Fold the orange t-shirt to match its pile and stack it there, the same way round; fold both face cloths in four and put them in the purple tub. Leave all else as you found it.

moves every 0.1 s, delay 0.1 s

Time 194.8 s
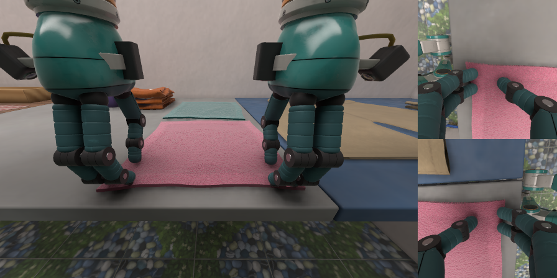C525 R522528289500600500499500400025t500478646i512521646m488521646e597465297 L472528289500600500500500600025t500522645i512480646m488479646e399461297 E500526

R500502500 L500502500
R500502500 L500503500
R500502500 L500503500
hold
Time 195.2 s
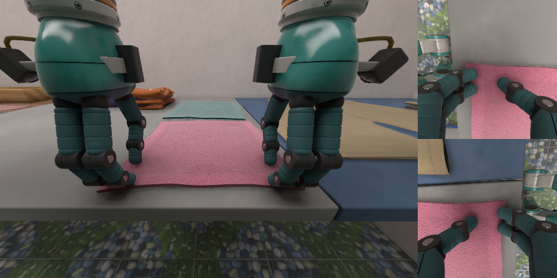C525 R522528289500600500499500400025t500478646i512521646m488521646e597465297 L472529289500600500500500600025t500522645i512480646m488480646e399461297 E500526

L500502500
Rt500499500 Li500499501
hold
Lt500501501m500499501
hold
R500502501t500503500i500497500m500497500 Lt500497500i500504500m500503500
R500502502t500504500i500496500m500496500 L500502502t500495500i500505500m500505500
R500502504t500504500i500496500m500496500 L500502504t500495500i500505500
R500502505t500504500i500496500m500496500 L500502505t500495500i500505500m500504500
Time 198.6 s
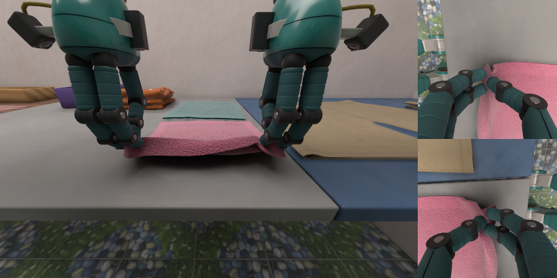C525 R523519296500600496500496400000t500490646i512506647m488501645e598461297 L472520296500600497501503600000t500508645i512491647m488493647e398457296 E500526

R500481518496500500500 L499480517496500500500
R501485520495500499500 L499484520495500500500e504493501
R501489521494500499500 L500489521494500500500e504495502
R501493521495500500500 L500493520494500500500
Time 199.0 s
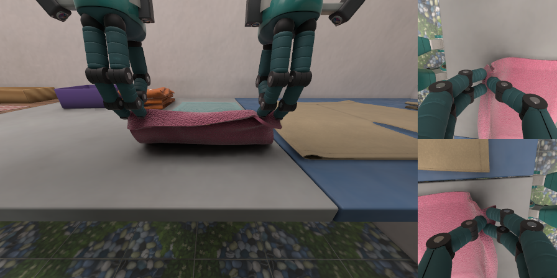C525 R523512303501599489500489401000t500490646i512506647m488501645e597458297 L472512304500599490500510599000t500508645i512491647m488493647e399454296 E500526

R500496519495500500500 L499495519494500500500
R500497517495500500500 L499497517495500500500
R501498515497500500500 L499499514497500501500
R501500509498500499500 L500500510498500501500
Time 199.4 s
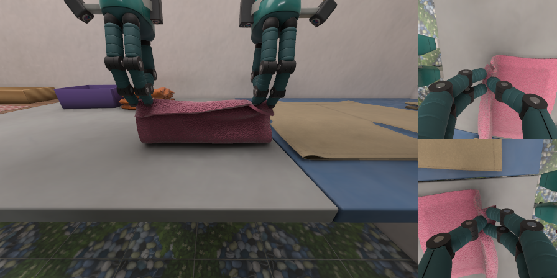C525 R523510311500598481501481402000t500490645i512507647m488501645e594458298 L472510311500598481500519598000t500508645i512491647m488493647e402454297 E500526

R501501504
hold
hold
L499501501
R501502505499501500500 L499502505498500500500
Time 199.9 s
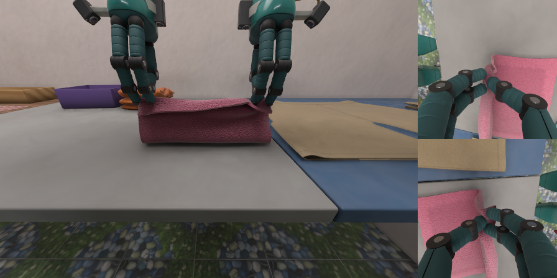C525 R523510313500598480501480402000t500490645i512507647m488501645e593458299 L472510313500598480501520598000t500508645i512491647m488493647e403454298 E500526

R500504511497501500500 L500504510496500500500
R500507515495501500500e491502504 L500507515495500500500
R500510518493501500500 L500510518494500500500
R500512520493500500500 L500513519493500500500
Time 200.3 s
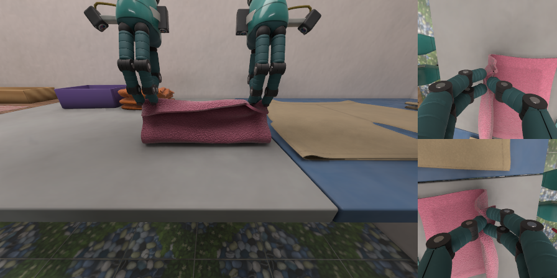C525 R522511317500597475500475403000t500490645i512507647m488501645e591459300 L472511317500597475501525597000t500508645i512491647m488493647e406456300 E500526

R501516520492500500500 L500515519492500500500
R501518519493500499500 L500517518492500500500
R501519518493500499500 L500519517492500500500
R501519515493500500500 L500519514493500500500
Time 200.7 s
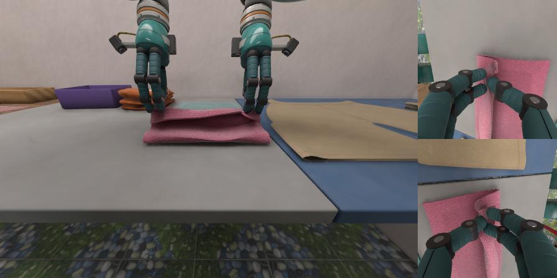C525 R522518325500593464499464407000t500491645i512507647m488501645e584464303 L472518325500593464501536593000t500508645i512491647m488493647e413461303 E500526

R501518511494500500500 L500518511494499500500
R500515508495500500500 L500515508495500501500
R500511506496500500500 L499512506496500501500
R501507503 L499506503498500500500
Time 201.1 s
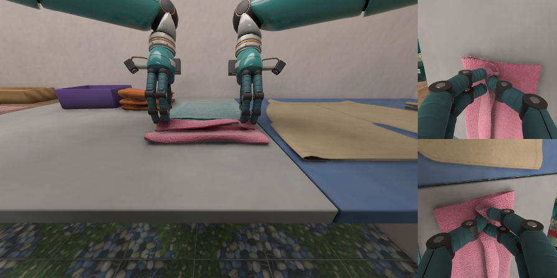C525 R522525330500589454500454411000t500491645i512507647m488501645e577470305 L473525330500589454500546589000t500507645i512491647m488493647e420467305 E500526

L500502500
L500500499500500500500
L500500500
hold
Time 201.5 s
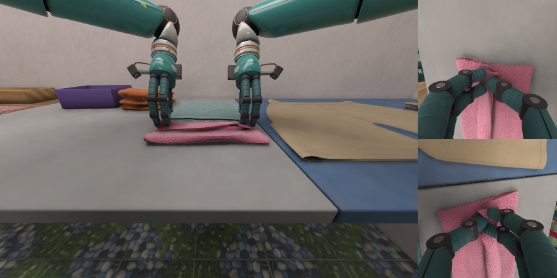C525 R522527331500588452500452412000t500491645i512507647m488501645e576471305 L472527331500588452500548588000t500507645i512491647m488493647e421468306 E500526

hold
R500499499503500499500t500524486i500480489m500486492 L500498499504500500500t500477486i500521489m500519490
R500497498507500499500t500505495i500498496m500504499 L500496499508500500500t500496496i500503496m500501497
R500496497509500500500t500483500i500519499m500522501 L499495499509500500500t500519500i500483499m500481499
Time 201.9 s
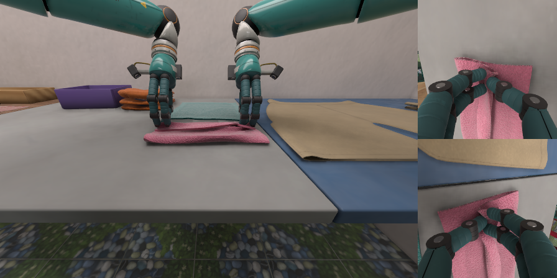C525 R522527331500589454500454411000t500491645i512507647m488501645e576470305 L473527331500589454500546589000t500508645i512491647m488493647e421468305 E500526

R500497497509500500500t500474501i500523500m500529502e514491497 L499495498509500500500t500527501i500477500m500474500
R499497498509500500500t500473502i500526501m500529502 L500496498510500500500t500527502i500476501m500475501
R499496498509500500500t500486500i500515500m500517500 L501496498509500500500t500514500i500487500m500487500
R499497498509500500500t500496500i500506500m500507500 L501497498509500500500t500504500
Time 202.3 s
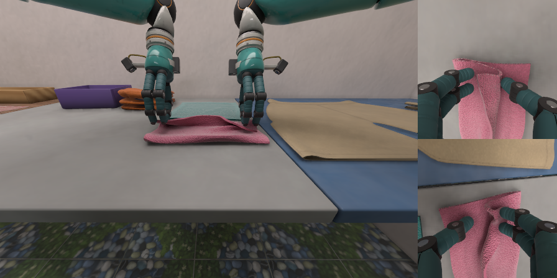C525 R522525330501594467499467406041t500469646i512528647m488527647e582467303 L472525330500594467500533594043t500531645i512471647m488471647e415465304 E500526

R500498498509500500500 L501498498510500500500m500499500
R499499497509500501500 L500498498510500500500
R500499497510500501500 L500499498510500500500
R500499497510500500500 L500499498510500500500
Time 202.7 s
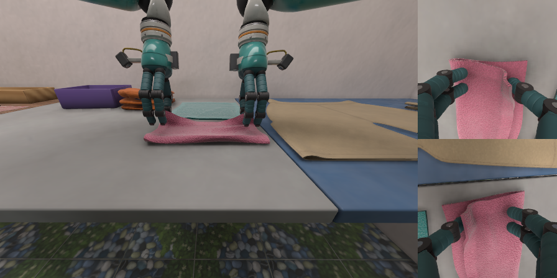C525 R522524329500598481499481402052t500465646i512534647m488534647e587465302 L473524330500598481500519598052t500535645i512466646m488466646e410462302 E500526

R500499498510500500500 L500499498510500500500
R500499498510500500500 L500499498511500500500
R500500497510500500500 L499500498511500500500
R500500497510500500500 L500500497510500499500
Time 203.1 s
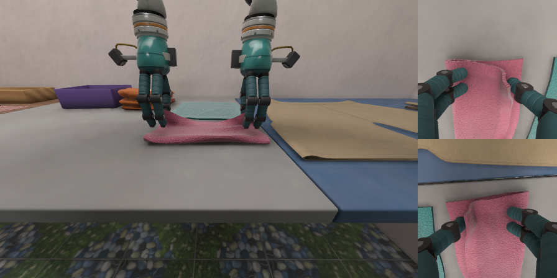C525 R522524329500600497499497400052t500465646i512534647m488534647e591463300 L473524329499600497500503600052t500535645i512466646m488466646e406460300 E500526

R500500498510500500500 L500500497509500500500e493494496
R500500499506500500500 L500500499506500500500
hold
hold
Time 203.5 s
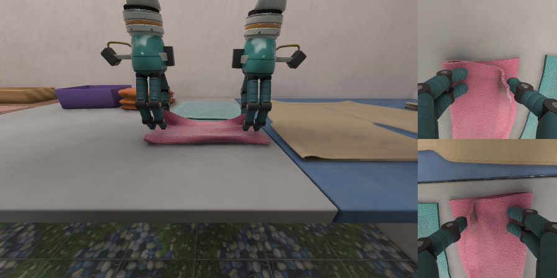C525 R522524328500599510499510401052t500465646i512534647m488534647e594463299 L473524329500599510501490599052t500535645i512466646m488466646e403459299 E500526

hold
hold
hold
R500499501 L500499500t500492500i500508500m500508500
R500499502 L500498501t500497500i500502500m500502500
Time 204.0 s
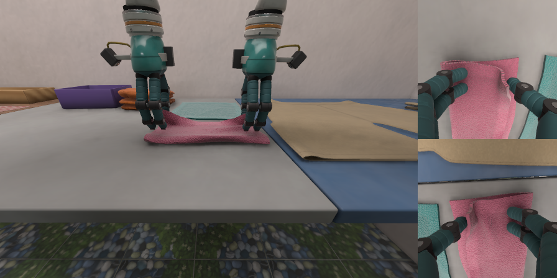C525 R522524328500600510499510400052t500465646i512534647m488534647e594463299 L473524329500599510500490599051t500535645i512466646m488466646e403459299 E500526

R500498502 L500496502500501500500t500488497i500510498m500510498
R500497502 L500496502t500495500i500505500m500505500
R500497503 L500496502500502500500
R500497503 L500495502t500499501i500503501m500503501
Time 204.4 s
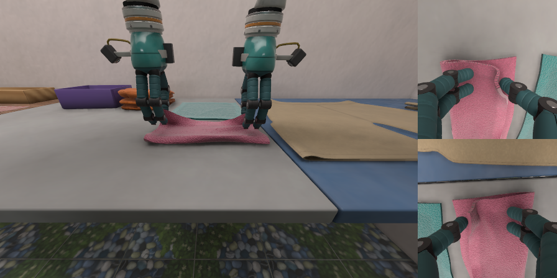C525 R522523329500600510499510400052t500465646i512534647m488534647e594462299 L473522329500599510502490599034t500525645i512474646m488474646e403458299 E500526

R499495502 L500495503500501501500t500490497i500508498m500508498
R499494502 L500495503500502501500t500499500i500502500m500502500
R500494502e500494500 L500494502t500494499i500505499m500505499
R500493501e499493500 L500494501500502500500t500504502i500498501m500498501
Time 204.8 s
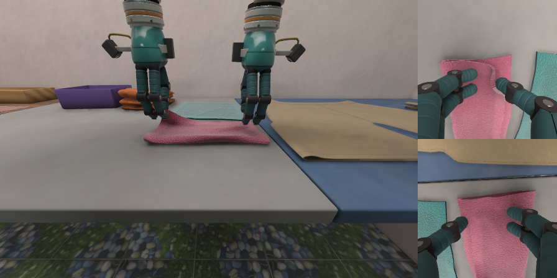C525 R522521330500600510499510400052t500465646i512534647m488534647e593461299 L473520330500599510505490599025t500521644i512479646m488479646e404457299 E500526

R500492501 L500495501500503500500
R501491501 L500494501500505500500
R503490500499500500500 L500494500499509501500
R505487499 L500493500499514501500
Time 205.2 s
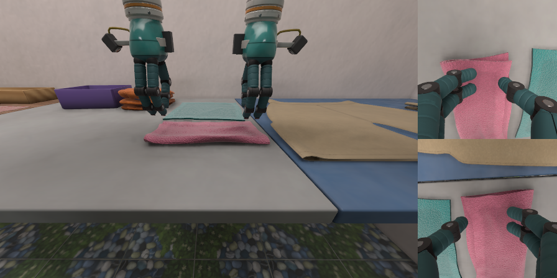C525 R523517331500600510499510400052t500465646i512534647m488534647e593459299 L473518331500600510511490599029t500524646i512478646m488478646e404456299 E500526

R509484497499500500500 L500493499499516501500
R513483496498500500500 L499493500499516502500
R516482496 L500493500499516502500
R517481495 L501494499498517501500
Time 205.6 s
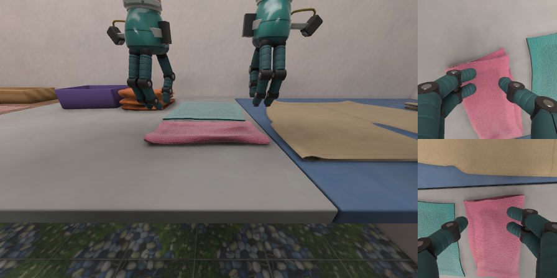C525 R527510329500600507499507400052t500465646i512534647m488534647e596456297 L472515331500600508534492594029t500524646i512477646m488477646e404455299 E500526

R518482495498500500500 L500495499498517501500
R519483495 L499496500499517501500
R519485495 L500498500499517501500
R518488494499500499500 L500499499499517501500
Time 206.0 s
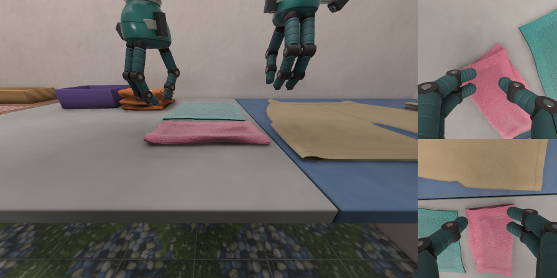C525 R535502327500600506499506400052t500465646i512534647m488534647e603452293 L472512330500600506558495582029t500524646i512477646m488477646e404454299 E500526

R517490494498500500500 L500501499499518501500
R517490494 L500502499499518501500
R518491493499500500500e513493488 L500503499499518501500
R518491492499500499500e512491487 L501503499499518500500
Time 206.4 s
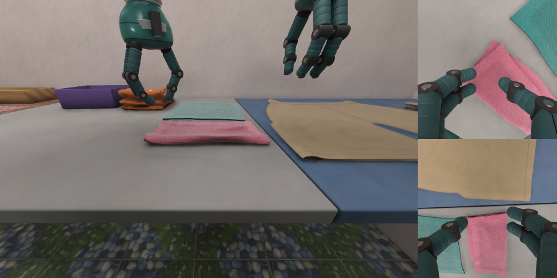C525 R543498324500600504499504400052t500465646i512534647m488534647e609450288 L472513330500600504578497563029t500524646i512477646m488477646e404455299 E500526

R517492492498500500500 L501504499499517500500e499501500
R517494492 L500505499499516501500
R517493493 L500504500499516501500
R517495492499500500500 L500507499499515500500
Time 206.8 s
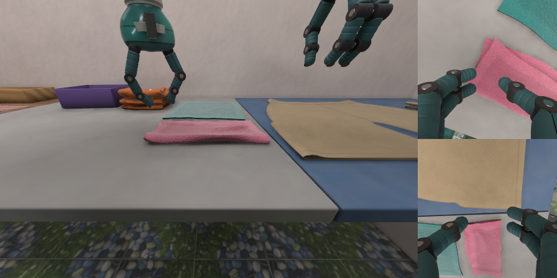C525 R551494321500600502499502400052t500465646i512534647m488534647e614447282 L473514330500600503591499541029t500524646i512477646m488477646e404455299 E500526

R516495492 L500506499499514500500
R515495493499500499500 L500506499499513500500
R514496493 L501507499500513500500
R513498494499500500500 L501507499500512500500
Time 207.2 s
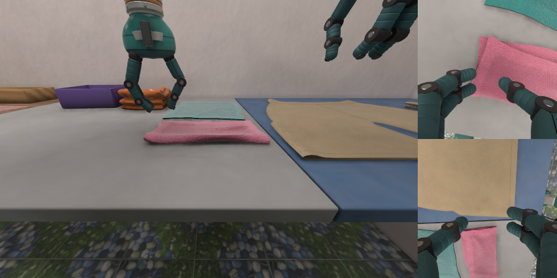C525 R558492317501600501500501400052t500465646i512534647m488534647e619446276 L473517329501600501598499520029t500524646i512477646m488477646e404457299 E500526

R512498494 L500506499499510501500
R511498494 L500505499499509501500
R510498495499500500500 L500505499500508500500
R508499496 L500505499500506500500
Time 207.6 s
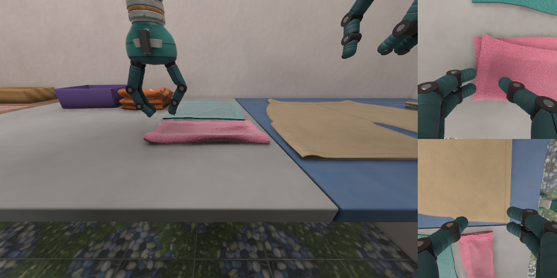C525 R563491315500600500500500400052t500465646i512534647m488534647e623445271 L473520329500600500600500505029t500524646i512477646m488477646e405459300 E500526

R504500498 L500503500500504500500
hold
hold
R500500500 L501502500
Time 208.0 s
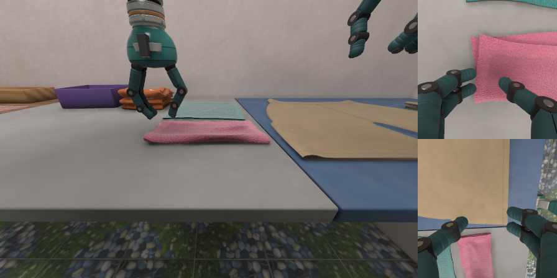C525 R565491314500600500500500400052t500465646i512534647m488534647e624445269 L473521329500600500600500499029t500524646i512477646m488477646e405459300 E500526

L502505499
L503508499500499500500
L504509499
L504509499
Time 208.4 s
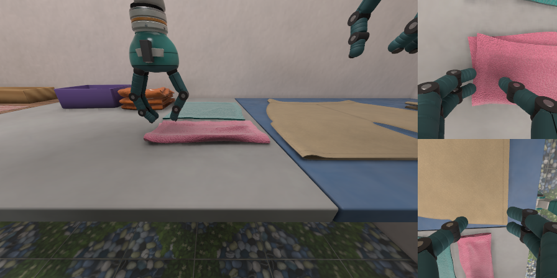C525 R565491314500600500500500400052t500465646i512534647m488534647e624445269 L474523328500600500600500500029t500524646i512477646m488477646e405460300 E500526

L504509499
L503509500
L502507500
hold
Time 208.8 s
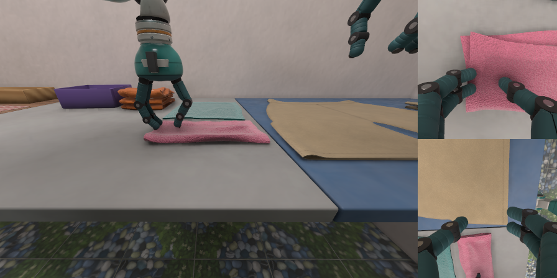C525 R565491314500600500500500400052t500465646i512534647m488534647e624445269 L475527328500600500600500500029t500524646i512477646m488477646e407463301 E500526

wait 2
L500501500
L500502500
L500503500
L500503500
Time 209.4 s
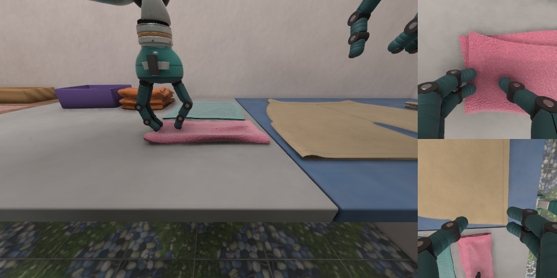C525 R565491314500600500500500400052t500465646i512534647m488534647e624445269 L475528328500600500600500500029t500524646i512477646m488477646e407463301 E500526

L500503500
L500503500
hold
L500503500499500500500
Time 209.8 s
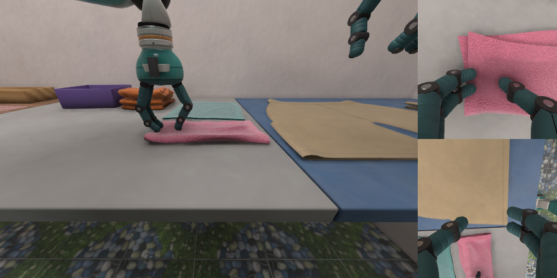C525 R565491314500600500500500400052t500465646i512534647m488534647e624445269 L475529328500600501600500500029t500524646i512478646m488477646e407464301 E500526

Lt500501500
Li500499501
Lm500499501
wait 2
L501503499t500495500i500505500m500505500
L503503499
L505503500t500495500i500505500m500505500
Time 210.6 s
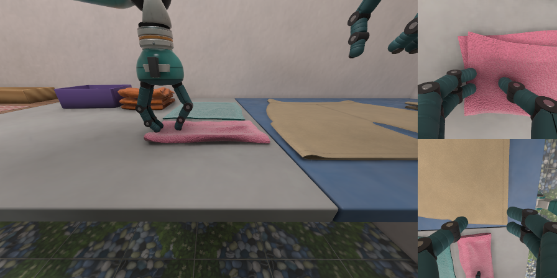C525 R565491314500600500500500400052t500465646i512534647m488534647e624445269 L476529328500600500600500500028t500523645i512478647m488478647e407464301 E500526

L505503500t500495500i500505500m500505500
L505502500t500495500i500505500m500505500
L505503500t500496500i500505500m500505500
L505503500t500496500i500505500m500505500
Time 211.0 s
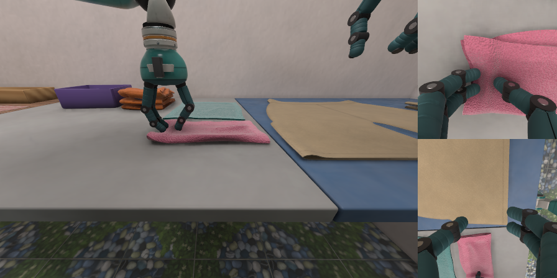C525 R565491314500600500500500400052t500465646i512534647m488534647e624445269 L478529328500600500600500500015t500516645i512484647m488484647e409464302 E500526

L505503500t500496500i500505500m500505500
L504503500t500496500i500505500m500505500
Lt500496500i500505500m500505500
Lt500496500i500506500m500505500
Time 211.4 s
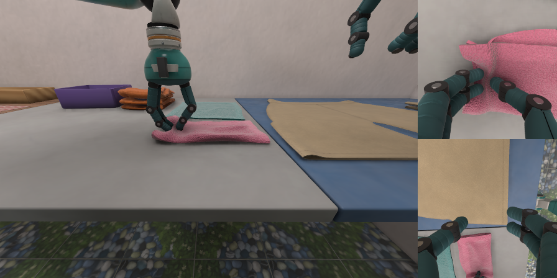C525 R565491314500600500500500400052t500465646i512534647m488534647e624445269 L479529328500600500600500500007t500512645i512488647m488488647e411464302 E500526

Lt500495500i500506500m500506500
Lt500495500i500506500m500506500
Lt500499499i500502499m500507499
Lt500487494i500511495m500511495
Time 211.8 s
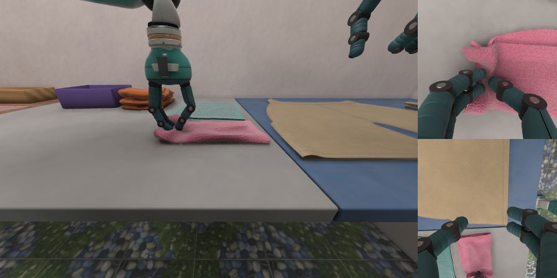C525 R565491314500600500500500400052t500465646i512534647m488534647e624445269 L480528328500600500600500500002t500510647i512491648m488491648e411464303 E500526

L500503499t500476487i500520490m500519490
Lt500469481i500526487m500525487
Lm500524487
Li500524487
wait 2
L501496500
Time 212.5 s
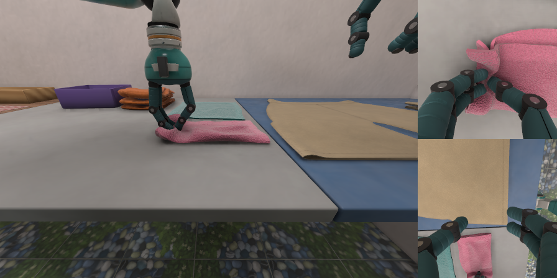C525 R565491314500600500500500400052t500465646i512534647m488534647e624445269 L480528328500600500600500500000t500509646i512493647m488493647e410464302 E500526

L502490500500500501500
L504485500500500502500
L506482500500500502500
L509480500500500503500
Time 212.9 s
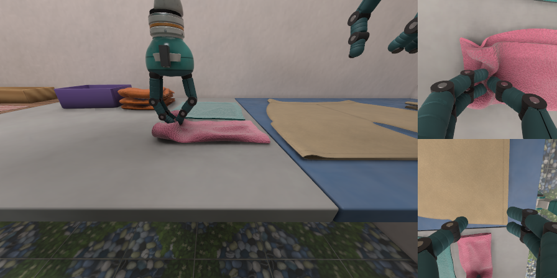C525 R565491314500600500500500400052t500465646i512534647m488534647e624445269 L481523328498600500600502500000t500508646i512493647m488493647e412462303 E500526

L512479500500500504500
L516479500500500505500
L519482500500500505500
L520486499500500505500
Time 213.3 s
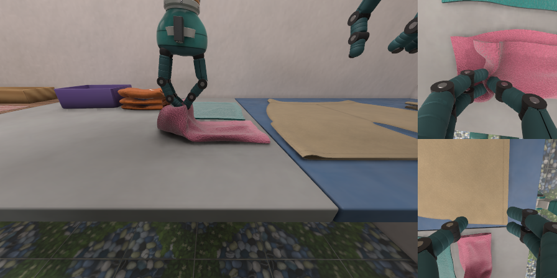C525 R565491314500600500500500400052t500465646i512534647m488534647e624445269 L487514328492600500600508500000t500508646i512493647m488493647e419457305 E500526

L520491500500500506500
L519494500500500506500
L518495500500500505500
L515497500500500504500
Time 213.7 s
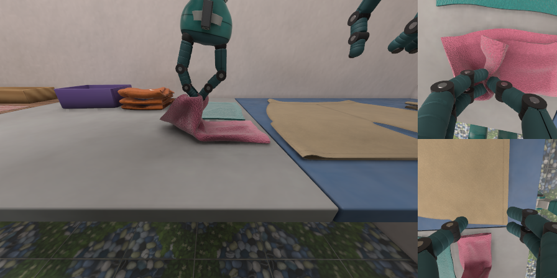C525 R565491314500600500500500400052t500465646i512534647m488534647e624445269 L495510328484599500599516500000t500508646i512493647m488492647e432454307 E500526

L512499500500500503500
L507500499
hold
hold
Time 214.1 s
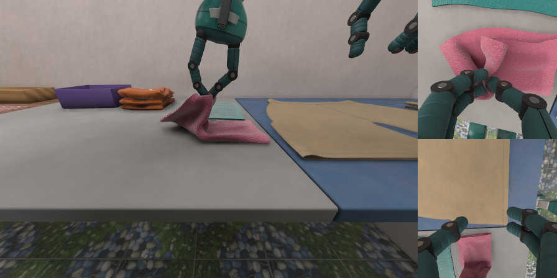C525 R565491314500600500500500400052t500465646i512534647m488534647e624445269 L499510328480598500598520501000t500508646i512493647m488492647e440453308 E500526

hold
L496500501500500498500
L492500501500500497500
L488500501500500495500
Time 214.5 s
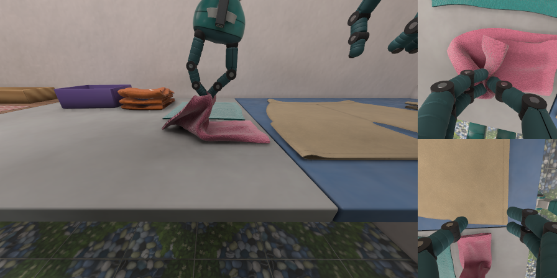C525 R565491314500600500500500400052t500465646i512534647m488534647e624445269 L498510328482598500598518501000t500508646i512493647m488492647e439453308 E500526

L486500500500500494500
L484500500500500493500
L483500500500500492500
L483503500500500493500
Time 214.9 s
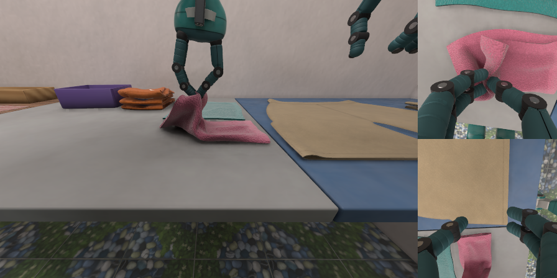C525 R565491314500600500500500400052t500465646i512534647m488534647e624445269 L492510328491600500600509501000t500508646i512493647m488493647e428454307 E500526

L483506500500500494500
L483512501500500494500
L483517501500500494500
L485518500500500496500
